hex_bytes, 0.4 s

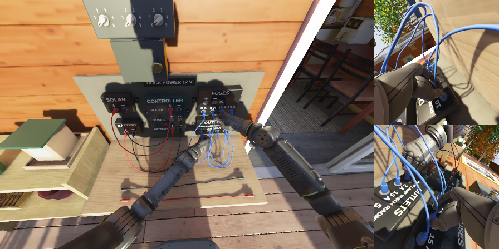R 169 427 466, -6 24 97, -100 0 -6, 24, tips 13 22 105, 18 57 105, 3 60 105, -9 34 56, -18 33 50. L 80 573 460, -5 24 97, -100 0 -5, 0, tips 13 -33 104, 18 -41 103, 1 -46 105, -9 -35 53, -18 -33 48. Base. Camera 655, 0 71 70, 100 0 0

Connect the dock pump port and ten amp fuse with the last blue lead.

800800800800800800C1D8078587FA8067D38008017D080C8008008008008008007FE802804800800800FFF7ED8558357F97CF81C7F67DF81C800800800800800800800800800
